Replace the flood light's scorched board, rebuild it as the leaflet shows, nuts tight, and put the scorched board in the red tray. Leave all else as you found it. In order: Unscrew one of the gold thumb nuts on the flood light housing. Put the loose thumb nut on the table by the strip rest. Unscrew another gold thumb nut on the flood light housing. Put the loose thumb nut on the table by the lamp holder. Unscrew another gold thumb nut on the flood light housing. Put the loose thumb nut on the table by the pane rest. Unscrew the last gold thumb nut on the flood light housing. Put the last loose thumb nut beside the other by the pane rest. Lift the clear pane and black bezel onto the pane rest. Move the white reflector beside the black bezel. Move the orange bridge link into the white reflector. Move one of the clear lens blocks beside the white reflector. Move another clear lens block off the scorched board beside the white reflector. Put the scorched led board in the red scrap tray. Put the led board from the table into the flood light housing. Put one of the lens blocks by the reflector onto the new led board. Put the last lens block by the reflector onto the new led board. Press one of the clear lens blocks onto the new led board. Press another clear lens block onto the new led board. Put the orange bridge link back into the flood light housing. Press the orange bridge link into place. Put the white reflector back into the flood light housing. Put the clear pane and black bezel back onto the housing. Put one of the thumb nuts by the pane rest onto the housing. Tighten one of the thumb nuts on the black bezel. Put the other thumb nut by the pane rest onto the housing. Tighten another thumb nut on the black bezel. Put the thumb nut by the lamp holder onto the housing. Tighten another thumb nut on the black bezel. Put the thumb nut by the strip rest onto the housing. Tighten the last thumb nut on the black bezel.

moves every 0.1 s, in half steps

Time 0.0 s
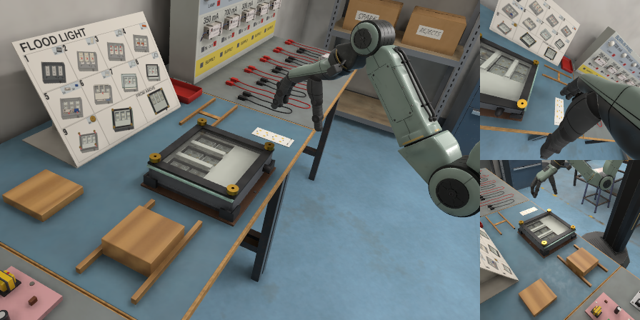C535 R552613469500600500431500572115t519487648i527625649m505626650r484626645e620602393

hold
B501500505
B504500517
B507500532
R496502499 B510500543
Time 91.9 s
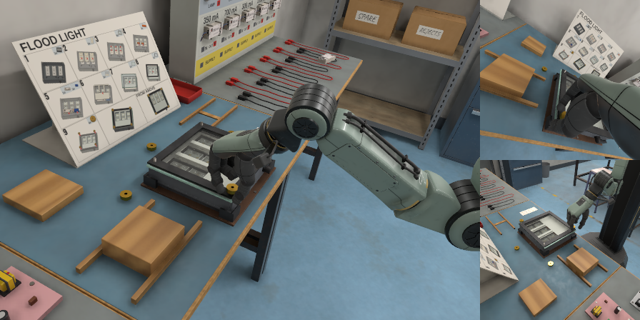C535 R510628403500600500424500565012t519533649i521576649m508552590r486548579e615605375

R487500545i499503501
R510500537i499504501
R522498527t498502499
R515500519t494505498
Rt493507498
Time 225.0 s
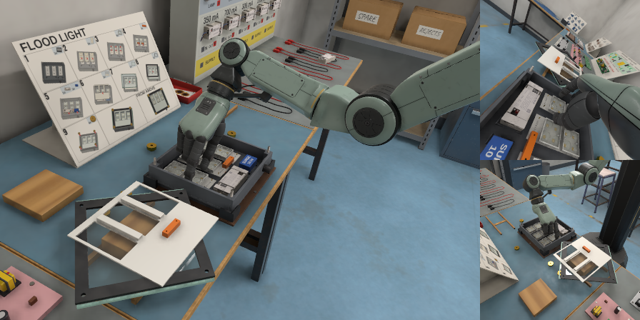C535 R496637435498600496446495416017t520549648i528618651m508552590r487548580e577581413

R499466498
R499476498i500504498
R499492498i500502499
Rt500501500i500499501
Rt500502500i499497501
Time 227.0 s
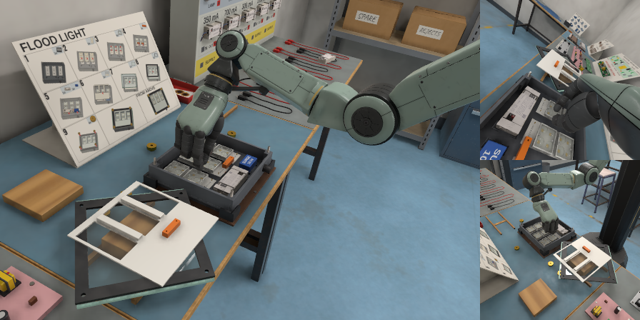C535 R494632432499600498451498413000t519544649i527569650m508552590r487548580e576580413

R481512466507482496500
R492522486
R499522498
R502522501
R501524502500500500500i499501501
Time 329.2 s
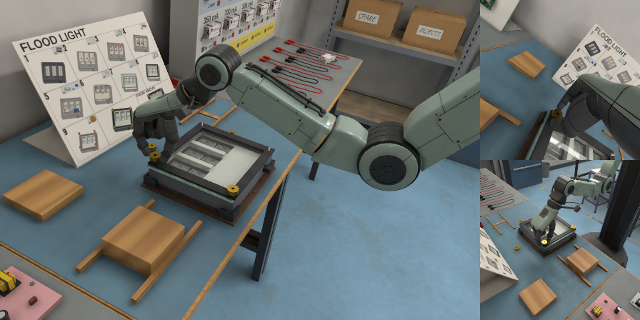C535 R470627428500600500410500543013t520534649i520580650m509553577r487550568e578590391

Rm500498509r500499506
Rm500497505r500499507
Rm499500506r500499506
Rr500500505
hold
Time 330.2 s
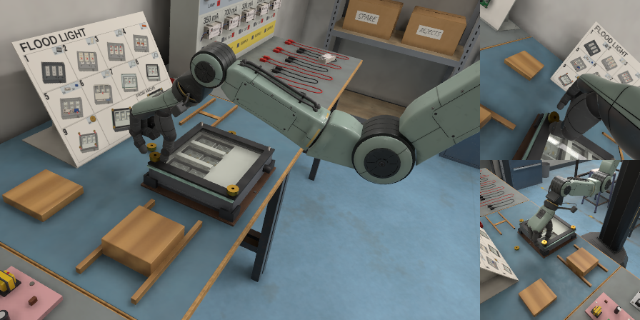C535 R467628431500600500410500543021t517526649i521580650m508552589r487549579e576588393

R474500474t501508499
R470500473t504510499
R491498473t504514498
R521498476t502513498
R543500489t500503499
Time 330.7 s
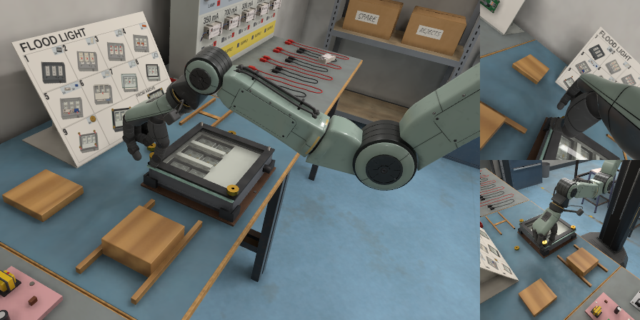C535 R467628424500600500410500543010t521537648i521580650m508552589r487548579e576588390

R547500504t499497500
R532500520t499496501
R518502530t499497501
R528504534499502496500i499494499
R534502528i499491499
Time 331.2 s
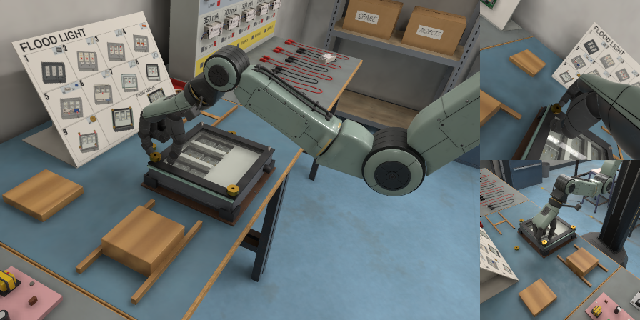C535 R474627430500600500410500543018t520533649i519587651m508552590r487548579e581592391

R511502526i500488498
R477500523i501489498
R456500512i500498500
R453502496i500502501
R468500480i499503501
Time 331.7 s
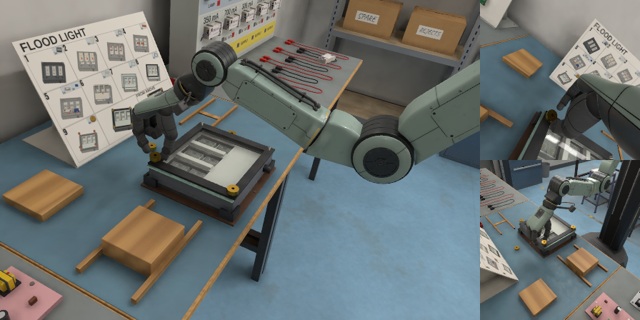C535 R468628432501600500410501543017t516529649i521578650m508552590r487548579e576588394

R482496470
R475498467t506505500i500501500
R468500471t508508499
R489498474t508512499
R523500477t504511498
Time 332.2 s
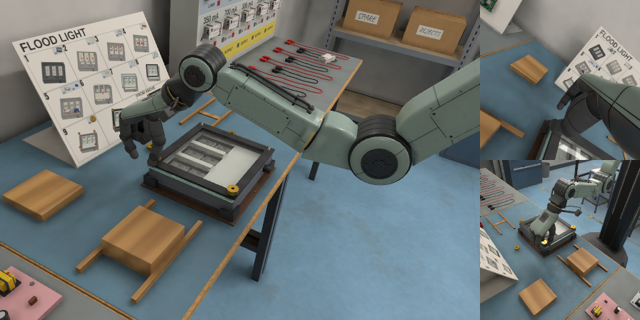C535 R464628425501600500410501543013t522534649i521579650m508552590r487548579e573587391

R544500488t500502500
R547498504t498498500
R532500520
R520504530t498498500
R528504534i499495499
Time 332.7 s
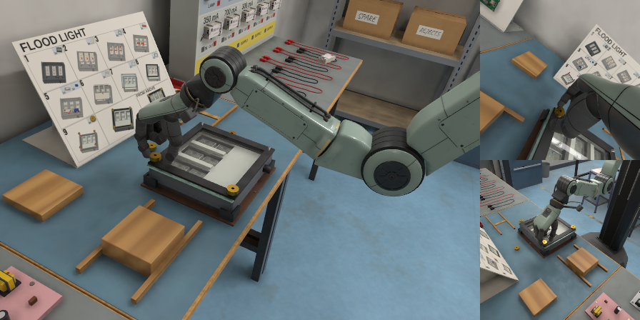C535 R472627428500600500410500543018t520533649i521588652m508552590r487548579e580591390

R535504532i499491498
R513502527i500488497
R477500523i501489498
R455500510i500499500
R453502496i500502501
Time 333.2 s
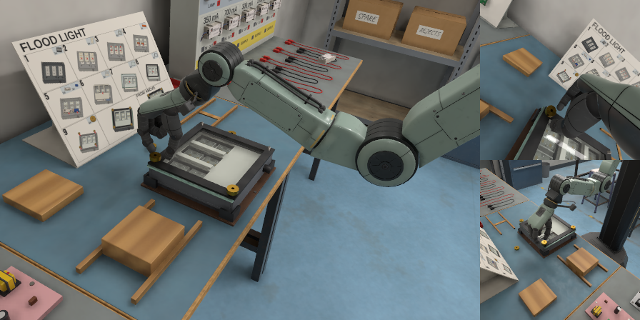C535 R470628433501600499410501543013t520533649i521577649m508552590r487548579e578589394

R468500481
R482496470i500502500
R475498467t505505500
R468498471t507508499
R489498474t507511499
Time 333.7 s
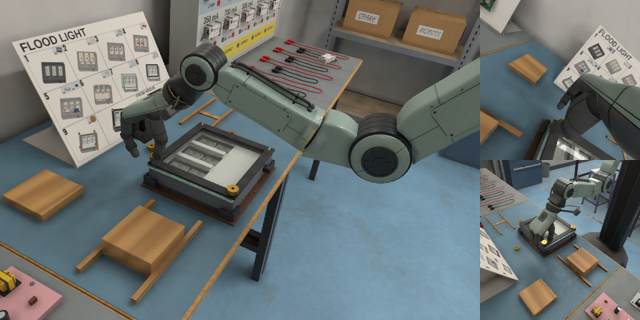C535 R463627426500600500410500543017t520530649i521580650m508552590r487548579e573586392

R523500477t503511498
R544500488t500502500
R547498504t498498500
R532500520
R520504530
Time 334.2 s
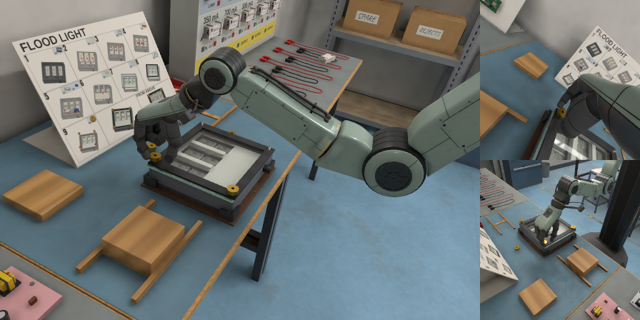C535 R472627426499600500410499543017t520533648i521586651m508552590r487548579e580591390

R528504534i498495499
R535504532i499491499
R511502528i500487499
R481500522i501489499
R474498513i500499500
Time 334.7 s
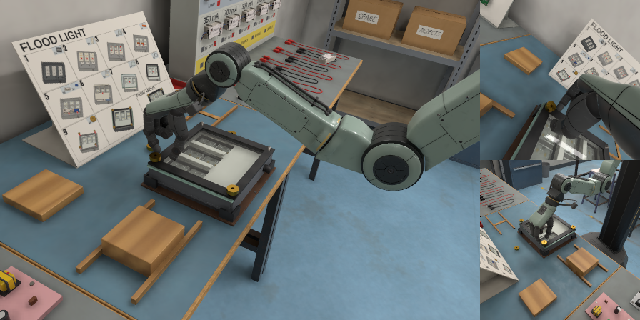C535 R473628433500600500410500543012t520533648i521576650m508552590r487548579e580591393

R489502507i500503500
hold
hold
hold
hold
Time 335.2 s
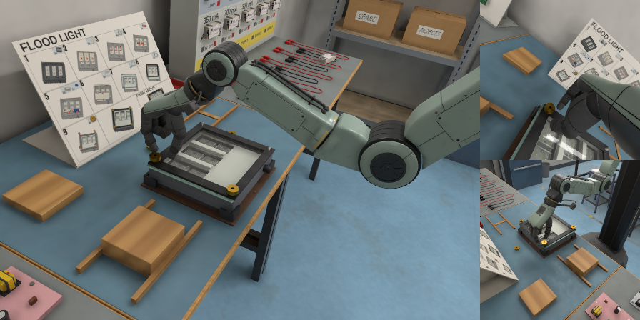C535 R473628434500600500410500543014t520533648i521579650m508553590r487548579e579590393

R498502499
hold
R500500500
hold
hold
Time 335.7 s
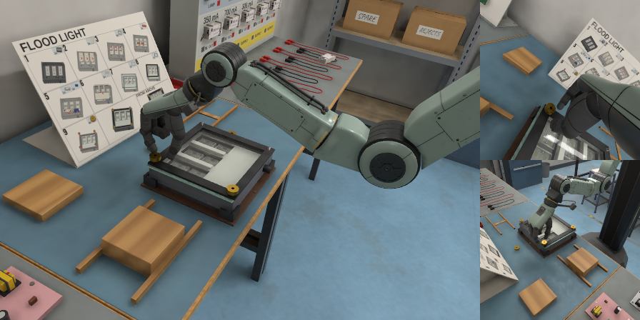C535 R472628434500600500410500543014t520533648i521579650m508553590r487548579e579590393

R478500495
R462500489
R468500480
R478500471
R475500467
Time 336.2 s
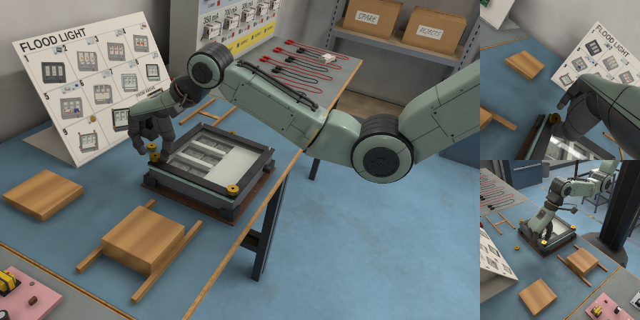C535 R466628429501600500410501543023t514524649i521579650m508553590r487548579e575587393

R469500469t508509500
R489498474t507513499
R521500478t504512499
R544500488t500502500
R547498504t498497500
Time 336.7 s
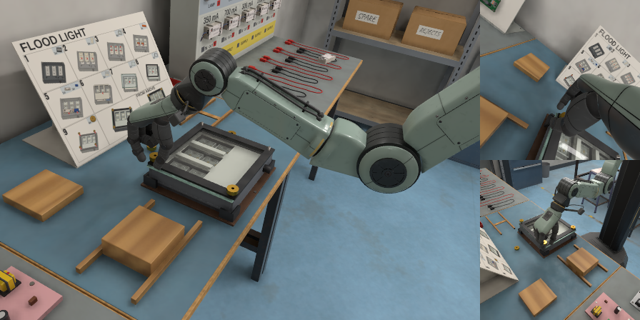C535 R469628424500600500410500544011t522536649i521579650m508553590r487548579e577590389

R532500520
R518502530
R526504535
R535504532i499492499
R513502527i500489498
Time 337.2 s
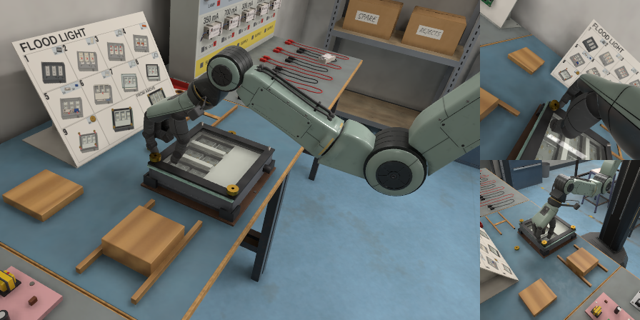C535 R476628431500600500410500543015t520533648i520582650m508552590r487548579e582592391

R479500522i500489498
R455498510i500498500
R453502496i500502500
R468500480
R480498470
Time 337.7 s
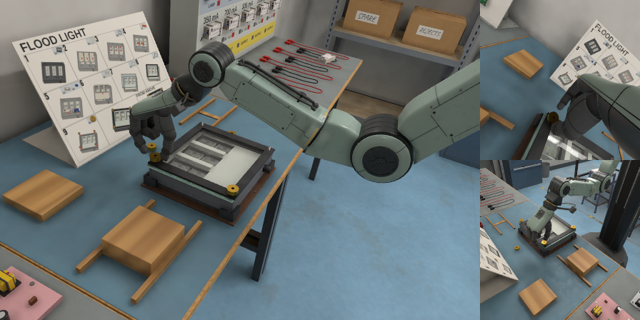C535 R467628431501600500410501543020t514527649i521579649m508552590r487548579e575587393

R475498467t506506500i500501501
R468500471t507509500
R489500474t507512499
R523500477t503511498
R544500488t499501499
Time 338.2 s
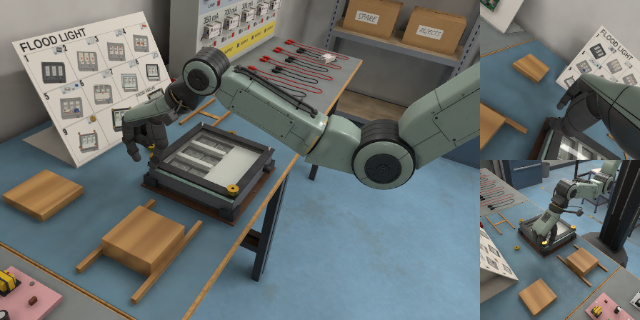C535 R467628424500600500410500543011t522536648i521580650m508552590r487548579e575588390

R547498504t498498500
R532500520t498496501
R518502530
R526504535t499499500
R535502530i499492498
